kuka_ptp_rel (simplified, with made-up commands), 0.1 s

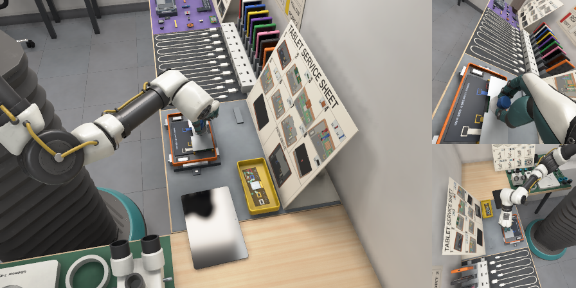R joints -3 35 93 56 -58 -37, 410 -370 822, 0 1 -100, 85 53 1, 17, tips 15 32 124, 24 64 125, 7 63 125, -10 42 57, -22 42 52. Torso joints 449. Base. Camera -60 -851 1541, 48 43 -77, 65 -76 -2

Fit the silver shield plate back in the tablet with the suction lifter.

PTP_REL {A1 -0.05, A2 0.08, A3 0.11, A4 0.01, A5 0.00, A6 0.11}
GRIP(1.8)
